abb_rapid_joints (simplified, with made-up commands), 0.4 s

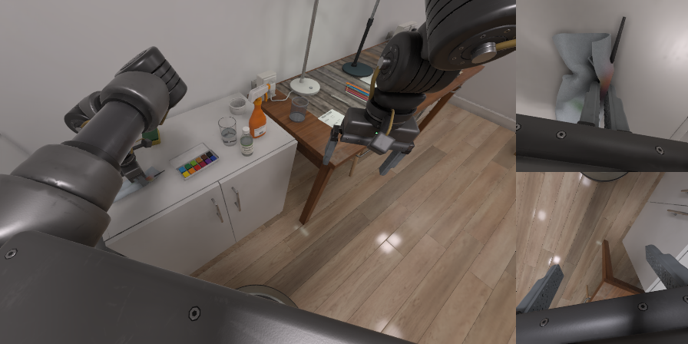R joints 131 17 -115 118 -61 29 -170, 441 -121 287, 0 0 -100, 0 100 0, 110. L joints 92 5 116 101 63 -4 -50, 418 530 21, 2 2 -100, -59 -81 -3, 8. Torso joints 707. Base. Camera 123 19 615, 59 15 -79, 24 -97 0
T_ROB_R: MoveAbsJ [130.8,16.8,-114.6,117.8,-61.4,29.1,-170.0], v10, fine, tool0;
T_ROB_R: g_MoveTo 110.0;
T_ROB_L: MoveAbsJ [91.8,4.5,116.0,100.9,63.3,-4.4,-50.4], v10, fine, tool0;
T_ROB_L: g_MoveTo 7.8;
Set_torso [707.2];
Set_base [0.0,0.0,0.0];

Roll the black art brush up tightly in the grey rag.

T_ROB_R: MoveAbsJ [130.7,16.7,-114.6,117.8,-61.3,28.9,-170.0], v10, fine, tool0;
T_ROB_L: MoveAbsJ [91.8,2.1,117.9,104.9,62.6,-5.7,-51.4], v80, fine, tool0;
T_ROB_L: g_MoveTo 5.8;
Set_torso [708.5];
Set_base [-0.1,0.0,0.0];
